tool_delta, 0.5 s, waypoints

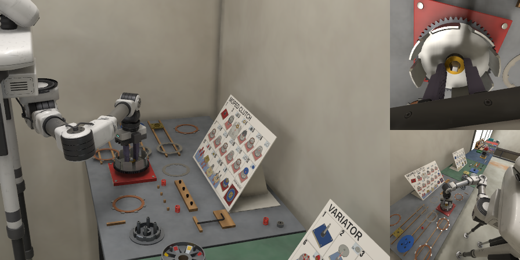R -218 836 1638, 0 100 -1, 74 1 67, 29. Base. Camera 903, 1 40 92, 100 -3 0

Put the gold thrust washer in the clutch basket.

R500500505500500500511
